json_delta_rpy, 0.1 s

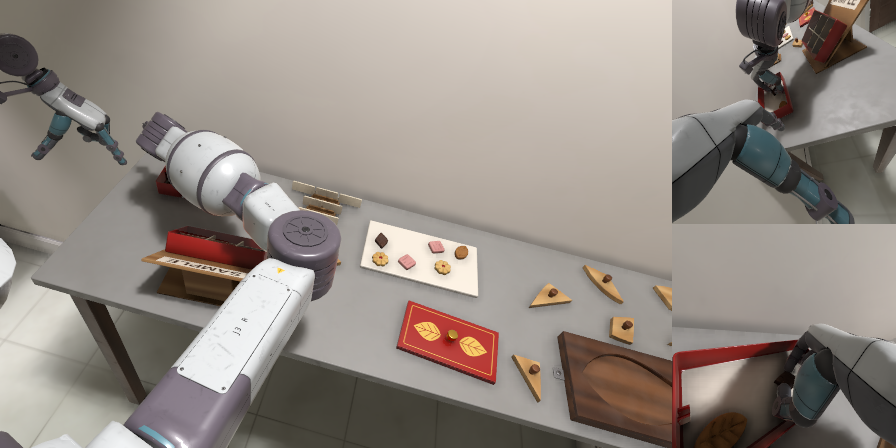R 796 259 6, 3 0 -100, 93 -35 3, 12, tips 24 35 133, 26 79 135, 9 55 85. L 640 514 81, -3 6 -100, -58 81 7, 106, tips 69 40 133, 33 -130 154, 8 -44 91. Base. Camera 192 -356 802, 64 27 -72, 52 -84 14

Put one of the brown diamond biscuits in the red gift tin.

{"right": {"position": {"x": 0.0, "y": 0.0, "z": -1.4}, "grip": 0.09, "thumb": {"thumb_x": 0.5, "thumb_y": -1.0, "thumb_z": 0.0}, "index": {"index_x": -0.2, "index_y": 2.0, "index_z": 0.5}}}
